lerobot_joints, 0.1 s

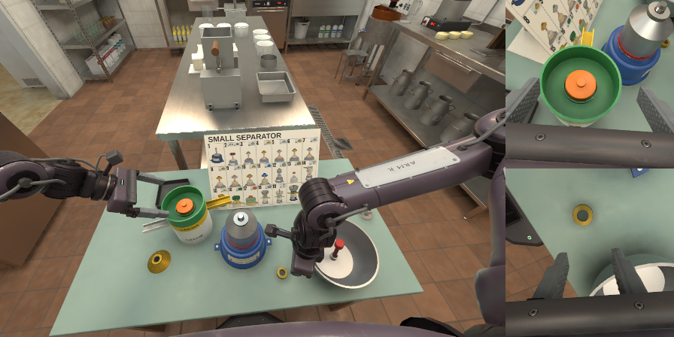R joints 96 40 -123 132 -65 -15 106, 295 -146 121, 0 0 -100, 94 -33 0, 48. L joints 100 80 -113 112 -42 28 57, 464 222 243, 19 -70 -69, -95 -30 4, 110. Torso joints 748. Base. Camera 132 -5 717, 66 -6 -75, -9 -100 0
{"right_j1.pos": 96.4, "right_j2.pos": 40.3, "right_j3.pos": -122.8, "right_j4.pos": 132.2, "right_j5.pos": -64.8, "right_j6.pos": -15.2, "right_j7.pos": 106.3, "right_grip.pos": 43, "left_j1.pos": 100.4, "left_j2.pos": 80.5, "left_j3.pos": -113.0, "left_j4.pos": 111.8, "left_j5.pos": -41.8, "left_j6.pos": 27.7, "left_j7.pos": 57.1, "left_grip.pos": 100, "t1.pos": 748.2, "forward.pos": 0.0, "left.pos": 0.0, "turn_left.pos": 0.0}

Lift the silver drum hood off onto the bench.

{"right_j1.pos": 97.9, "right_j2.pos": 42.3, "right_j3.pos": -122.7, "right_j4.pos": 133.4, "right_j5.pos": -65.7, "right_j6.pos": -14.0, "right_j7.pos": 105.6, "right_grip.pos": 43, "left_j1.pos": 107.2, "left_j2.pos": 74.4, "left_j3.pos": -111.2, "left_j4.pos": 116.3, "left_j5.pos": -49.7, "left_j6.pos": 22.2, "left_j7.pos": 68.5, "left_grip.pos": 100, "t1.pos": 749.4, "forward.pos": -0.2, "left.pos": 0.2, "turn_left.pos": 0.0}
